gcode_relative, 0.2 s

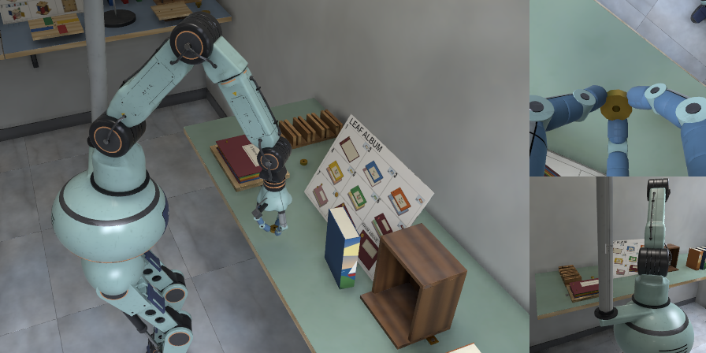R 368 -211 89, 0 -1 -100, -27 96 -1, 20, tips 0 -19 146, 15 9 146, -15 9 146. Base. Camera 73 -1390 1198, 18 77 -61, 97 -22 0

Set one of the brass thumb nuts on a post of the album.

G91 G1 X4.4 Y55.9 Z0.6 A0.1 B0.0 C6.1 S4.8
